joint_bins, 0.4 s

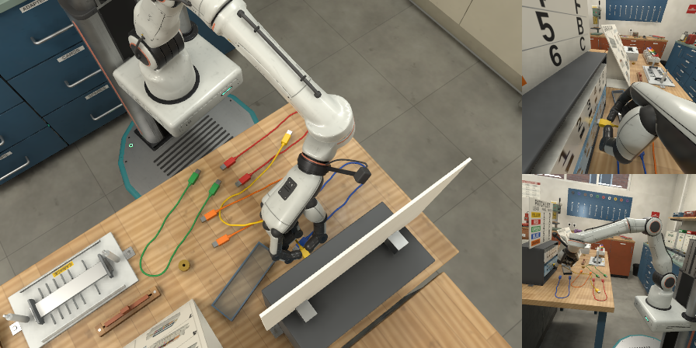R joints -3 22 90 -75 76 122, 732 -151 66, 50 -17 -85, -29 -96 2, 1, tips 24 50 154, 26 80 157, 9 64 89, -14 61 80, -32 60 72. Torso joints 372. Base. Camera 839 -335 955, -31 26 -91, 71 70 -4

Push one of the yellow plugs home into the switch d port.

129 131 123 128 129 125 0 128 128 128 128 128 128 128 128 128 128 128 127 128 128 128 128 128 128 128
